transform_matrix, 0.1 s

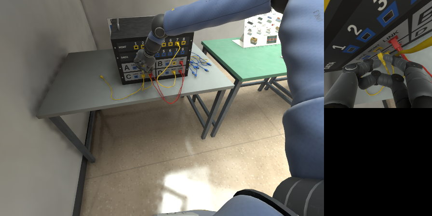R 951 -82 939, 57 24 -79, -43 -73 -53, 0, tips 0 -2 170, 15 22 176, -15 -24 120. Base. Head -14 46. Camera 135 -24 1415, 67 -16 -73, -24 -97 0
matrix: 0.705 -0.428 0.566 0.951 -0.636 -0.734 0.237 -0.082 0.314 -0.527 -0.790 0.939; gripper: 0.000; thumb: 0.000 -0.002 0.170; index: 0.015 0.022 0.176; middle: -0.015 -0.024 0.120
base: 0.000 0.000 0.000
head: -0.239 0.806

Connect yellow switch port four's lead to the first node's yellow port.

matrix: 0.706 -0.429 0.564 0.953 -0.642 -0.724 0.253 -0.082 0.300 -0.541 -0.786 0.940; thumb: 0.000 0.014 0.160; index: 0.015 0.000 0.167; middle: -0.015 -0.025 0.119
head: -0.238 0.806
